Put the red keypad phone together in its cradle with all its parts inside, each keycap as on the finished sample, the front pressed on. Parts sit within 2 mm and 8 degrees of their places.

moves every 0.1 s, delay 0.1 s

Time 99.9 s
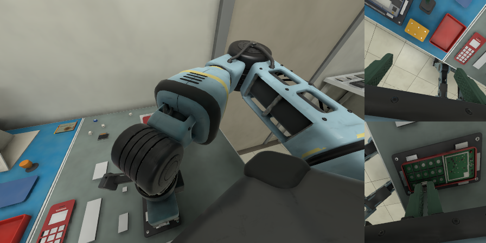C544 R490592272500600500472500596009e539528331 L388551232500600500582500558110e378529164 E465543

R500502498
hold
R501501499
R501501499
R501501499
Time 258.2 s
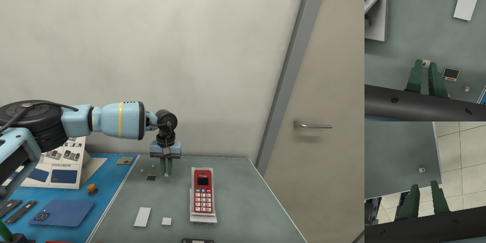C523 R577592261500600500600500496022e633535209 L485594343499599489401500511012e417529314 E522522

L491498488500518500500
L493498487500518500500
L495498486500518500500
L497499484499518500500
L499499482499518500500
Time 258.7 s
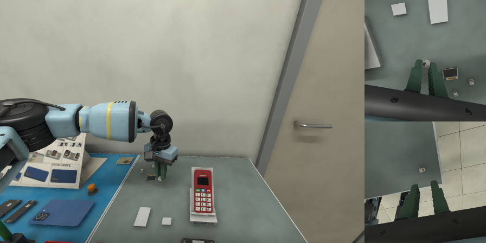C523 R577591261500600500600500496022e633534209 L480593336495599491411500545012e412528312 E522522

L500499481500518500500
L500498481500518500500
L499499481500519500500
L500500482500519500500e498496498
L500500482500518500500
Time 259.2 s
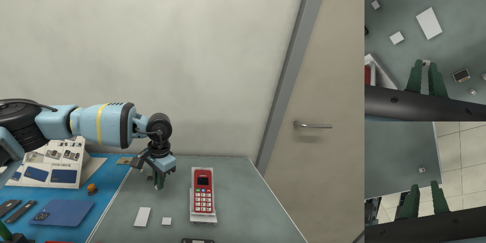C523 R577592261500600500600500496022e633534209 L480592326492599493431500572012e410528311 E522522

L501499482499518500500
L501499482499518500500
L501499483500518500500
L501499484500518500500
L501500484500518500500
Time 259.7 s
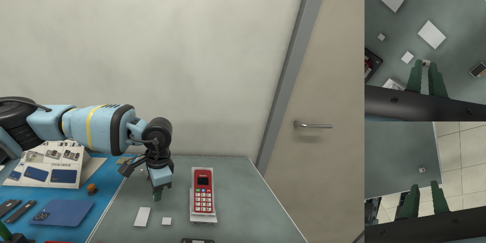C523 R577591261500600500600500496022e633534209 L480591316490599496460500591012e410527311 E522522

L500500486500516500500
L499500488499512500500e500497499
L499500491499508500500
L500500495500506500500
L500500498
